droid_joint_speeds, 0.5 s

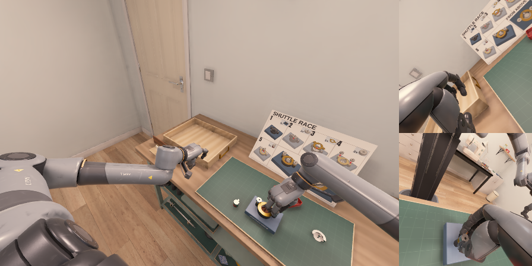R joints 62 39 -63 81 110 -84 -87, 530 -60 875, 0 0 -100, -70 72 0, 10, tips 17 34 123, 25 61 124, 6 60 123, -14 43 56. L joints 8 85 -39 122 4 -34 72, 559 304 926, 34 6 -94, -92 21 -32, 20, tips 17 -21 108, 26 -72 109, 6 -44 75, -13 -40 66. Torso joints 668. Camera 127 44 1440, 71 41 -57, 50 -87 0

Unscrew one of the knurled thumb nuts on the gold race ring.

[0.19, -0.37, -0.12, -0.41, -0.12, -0.63, -0.99, 1.00, -0.003, -0.023, 0.010, 0.002, 0.011, 0.004, 0.000, 0.011, 0.006, 0.000, 0.000, 0.000, 0.00, 0.00, 0.00, 0.00, 0.00, 0.00, 0.00, 0.79, 0.000, 0.000, 0.000, 0.000, 0.000, 0.000, 0.000, 0.000, 0.000, 0.000, 0.000, 0.000, 0.000]
